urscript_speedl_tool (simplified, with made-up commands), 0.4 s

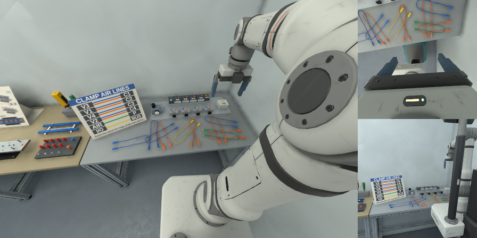R 211 327 429, 0 100 0, 100 0 4, 110. Base. Camera 755, 0 76 65, 100 0 0

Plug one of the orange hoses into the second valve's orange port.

speedl(in_tool([0.000, 0.002, -0.002, 0.00, 0.00, 0.00]), a=5)
rq_move(0)
set_base([0.009, -0.005, 0.060])
